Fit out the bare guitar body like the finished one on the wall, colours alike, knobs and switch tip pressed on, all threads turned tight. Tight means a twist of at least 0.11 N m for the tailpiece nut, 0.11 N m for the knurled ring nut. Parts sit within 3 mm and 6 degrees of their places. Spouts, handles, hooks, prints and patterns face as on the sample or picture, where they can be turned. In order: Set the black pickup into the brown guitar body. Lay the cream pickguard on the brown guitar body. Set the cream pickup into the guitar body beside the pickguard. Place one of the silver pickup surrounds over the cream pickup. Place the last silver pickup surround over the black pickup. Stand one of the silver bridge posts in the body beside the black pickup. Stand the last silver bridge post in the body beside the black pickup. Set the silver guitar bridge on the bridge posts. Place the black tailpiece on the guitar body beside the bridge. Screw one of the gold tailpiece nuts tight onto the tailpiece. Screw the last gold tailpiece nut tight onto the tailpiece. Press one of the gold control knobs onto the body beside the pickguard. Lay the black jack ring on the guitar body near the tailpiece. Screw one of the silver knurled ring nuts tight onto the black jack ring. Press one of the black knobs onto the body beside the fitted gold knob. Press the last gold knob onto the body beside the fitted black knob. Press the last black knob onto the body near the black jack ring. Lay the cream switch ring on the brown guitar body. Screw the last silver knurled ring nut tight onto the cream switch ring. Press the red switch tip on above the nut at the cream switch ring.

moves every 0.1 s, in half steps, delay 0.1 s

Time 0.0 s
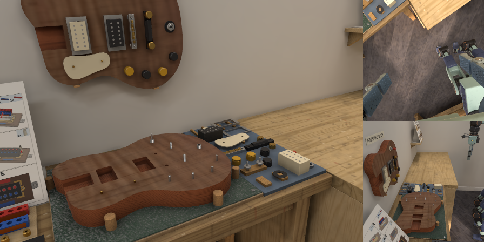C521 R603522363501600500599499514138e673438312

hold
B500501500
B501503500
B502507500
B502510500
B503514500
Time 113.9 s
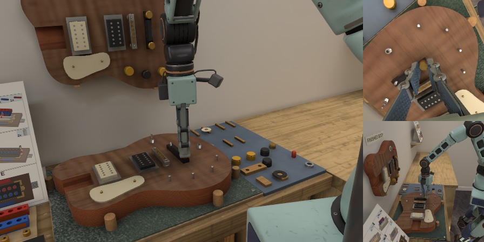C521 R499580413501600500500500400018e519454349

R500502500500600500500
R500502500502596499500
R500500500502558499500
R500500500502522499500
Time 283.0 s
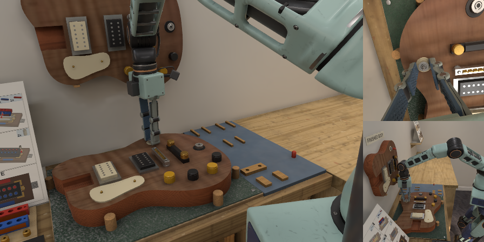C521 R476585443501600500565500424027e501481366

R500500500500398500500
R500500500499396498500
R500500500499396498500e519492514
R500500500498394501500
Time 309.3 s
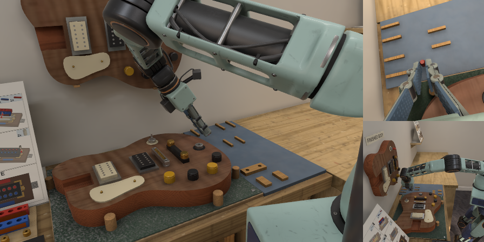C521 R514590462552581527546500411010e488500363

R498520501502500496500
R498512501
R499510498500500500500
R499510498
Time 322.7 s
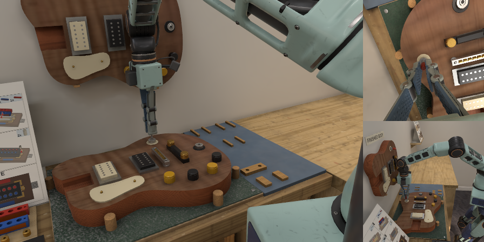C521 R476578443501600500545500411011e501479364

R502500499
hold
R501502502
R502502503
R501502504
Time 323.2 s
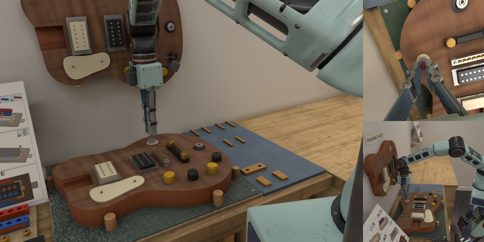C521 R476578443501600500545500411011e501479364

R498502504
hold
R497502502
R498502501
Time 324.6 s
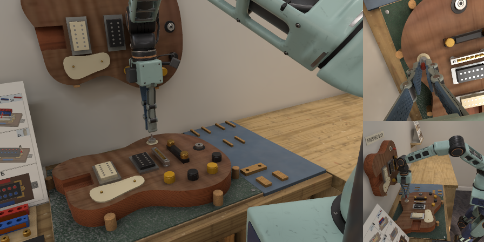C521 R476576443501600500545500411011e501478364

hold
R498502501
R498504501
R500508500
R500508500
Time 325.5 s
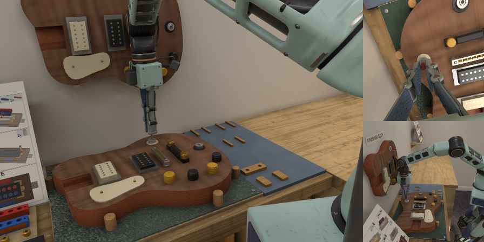C521 R476578443501600500545500411011e501479364

R500504500
hold
R500504500
R500510500
R500518500
R500524500
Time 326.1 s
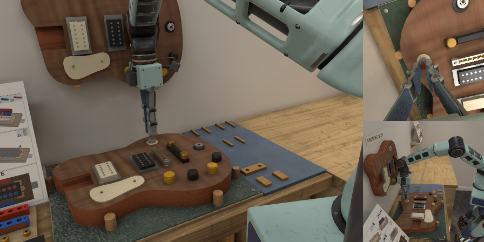C521 R476578443500600500545500411011e501479364

R500526500
R500530500
R500530500
R498526501
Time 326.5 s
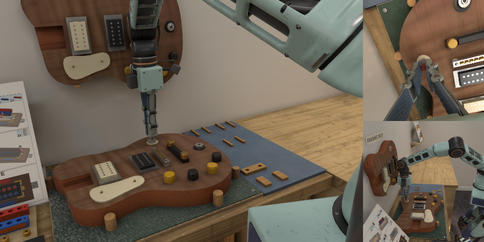C521 R476580443500600500545500411011e500480364

hold
hold
R500512500
R500502500499500498510
R500500500499500498508
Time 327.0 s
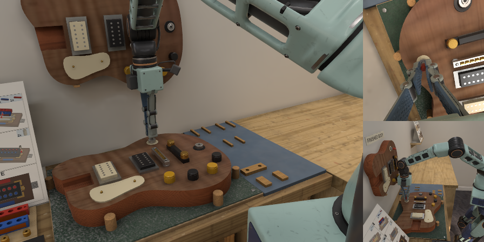C521 R476580443500600500545500411010e500480365

hold
hold
R500496500
R498486501
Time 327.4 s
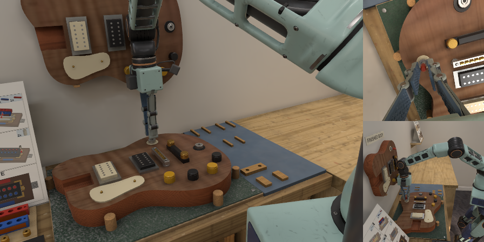C521 R476580443501600500545499411019e500480365

R500474500
R500468500
R500470500
R500484500
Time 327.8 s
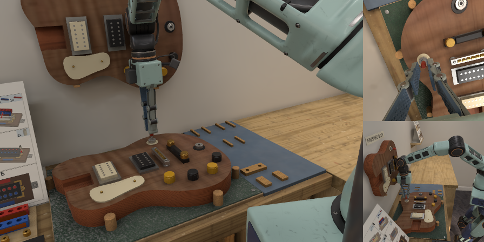C521 R476576443501600500545499411019e501478364

R500496500
hold
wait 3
R500500500501500502481
hold
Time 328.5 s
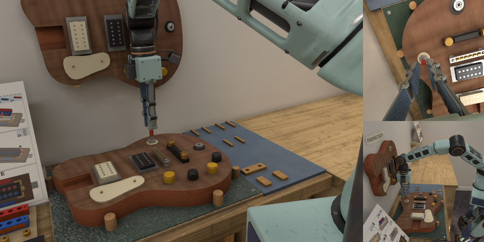C521 R476574443501600500545499411019e502477364

R500500500500500500500
hold
hold
hold
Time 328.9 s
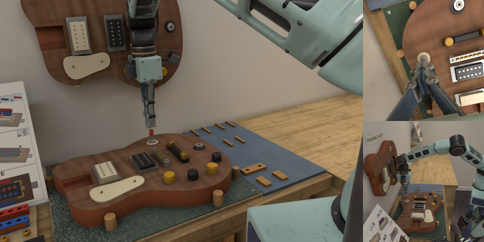C521 R476574443501600500545500411000e502477363

R500502500
R500510500
R500516500
R500518500e491512501
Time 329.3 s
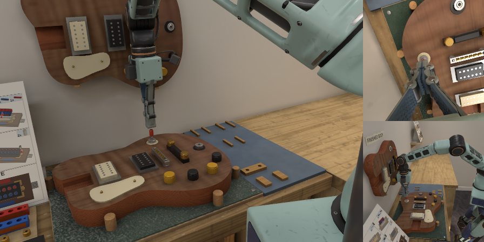C521 R476574443501600500545500411000e502477364

R500518500
R500524500
R500530500
R502538499
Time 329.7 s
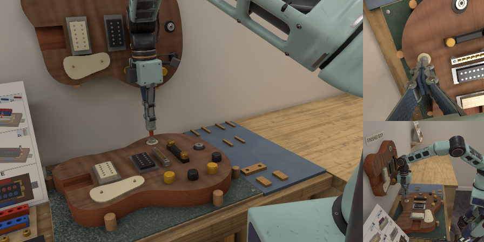C521 R476576443500600501545501411000e501479364

R500532500
hold
R500532500
hold
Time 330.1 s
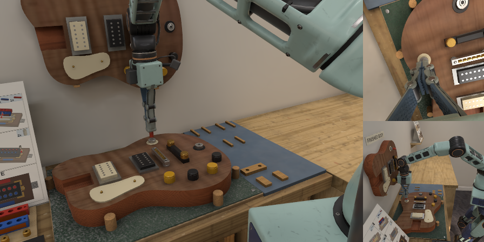C521 R476577443500600501545501411000e501479364

hold
R500516500
R500502500499500498515
R500496500
R500494500
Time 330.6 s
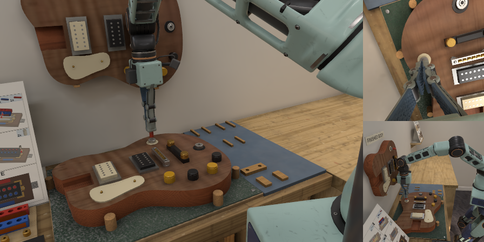C521 R476576443501600500545500411007e501479364

hold
hold
R500508500
R500516500
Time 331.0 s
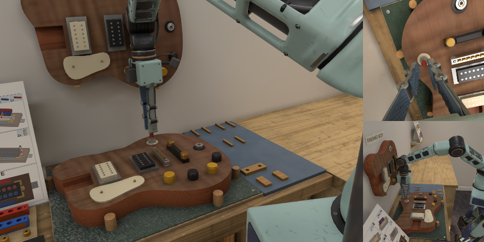C521 R476576443501600500545500411021e501479363

R502518499
R502516499
R500510500
hold
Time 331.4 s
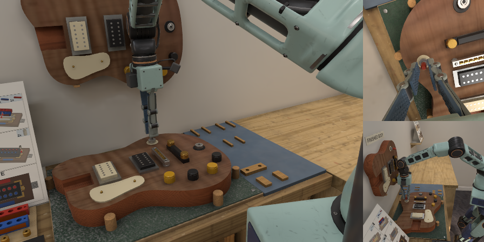C521 R476580443501600500545500411021e500480364

hold
R500500500500500500486
hold
hold
hold
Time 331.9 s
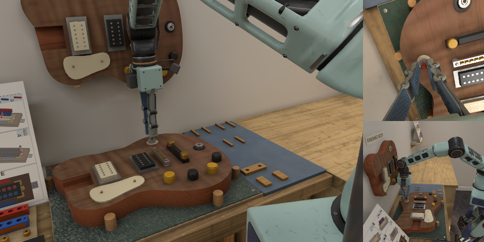C521 R476580443501600500545500411013e500480364

hold
hold
R500500500500500500496
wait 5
R500498500
hold
hold
R500498500500500500511
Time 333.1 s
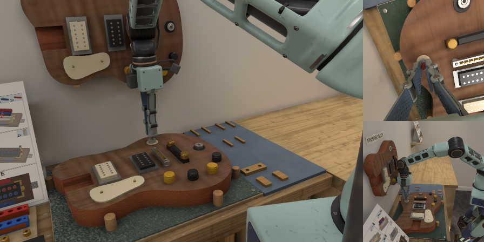C521 R476580443501600500545500411011e500480364

hold
R500498500
hold
R500494500500498500500
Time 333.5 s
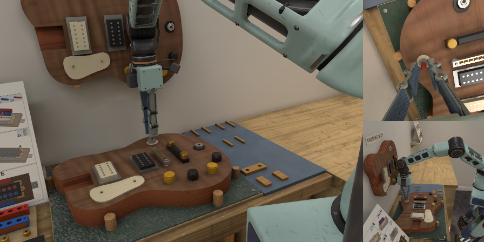C521 R476579443501600500545500411022e500480364

R501480497500494500500
R503468493500490500500
R507462486500484500500
R507458486500480500500
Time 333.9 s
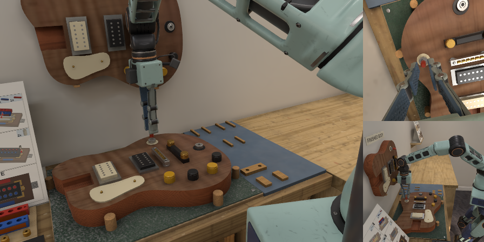C521 R476575443501600500549500413022e502477363

R505454489500476500500
R502448492499472498500
R502438492499464498500
R505428482498452501540e524466482
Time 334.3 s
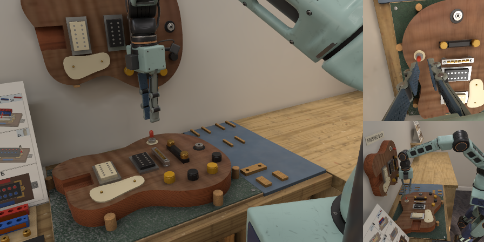C521 R477565440501600501564500423022e505471360

R510416469498436501540
R514418452500424500540
R516436441499422498540
R517460428499422498540
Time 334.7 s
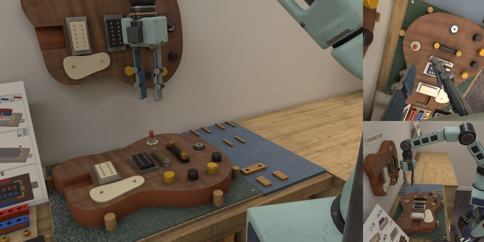C521 R479548433500600500591500459043e513461354

R520480416499424498540
R523494405499430498540
R525500398499442498540
R526504403499448498538
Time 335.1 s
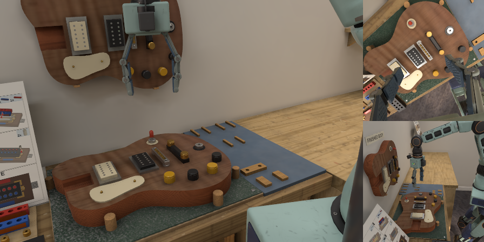C521 R484543415500600500599499515100e526448342

R523510409499442498500
R518514434497448499500
R509516467497466499500
R502514492497484499500
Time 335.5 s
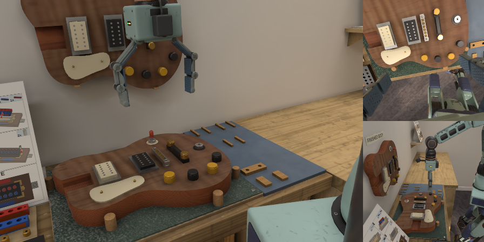C521 R489544397501600501585499553138e539441333

R500508500500494500500
hold
hold
hold
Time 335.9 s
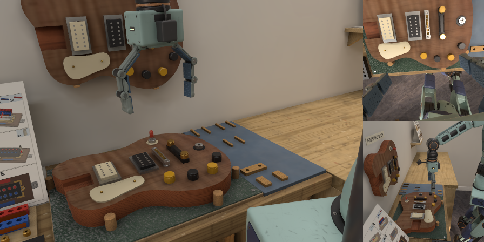C521 R489546396501600501580499560138e540441333

hold
hold
hold
hold
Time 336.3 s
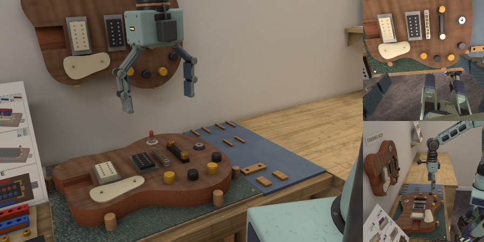C521 R489546396501600500580499560138e540441333

hold
hold
hold
hold
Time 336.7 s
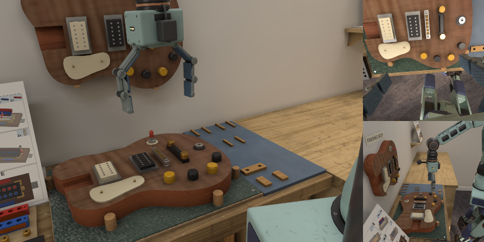C521 R489546396501600500580499560138e540441333

done
